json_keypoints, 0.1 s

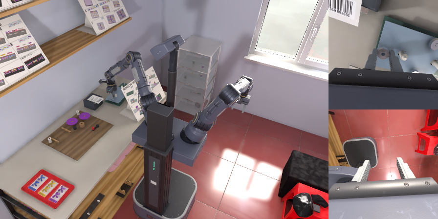R 296 -365 306, 0 0 -100, -1 -100 0, 62. L 222 653 72, 0 0 -100, 96 28 0, 27. Base. Camera -1192 -511 1441, 69 33 -64, 46 -89 4
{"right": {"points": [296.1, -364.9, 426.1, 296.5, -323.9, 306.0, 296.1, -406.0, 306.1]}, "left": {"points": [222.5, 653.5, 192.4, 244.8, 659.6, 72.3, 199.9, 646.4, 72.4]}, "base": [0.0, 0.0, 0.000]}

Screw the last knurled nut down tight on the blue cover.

{"right": {"points": [295.9, -365.0, 426.1, 296.4, -324.0, 306.1, 296.0, -406.1, 306.1]}, "left": {"points": [222.1, 653.2, 189.5, 239.4, 657.9, 69.5, 204.5, 647.6, 69.6]}}
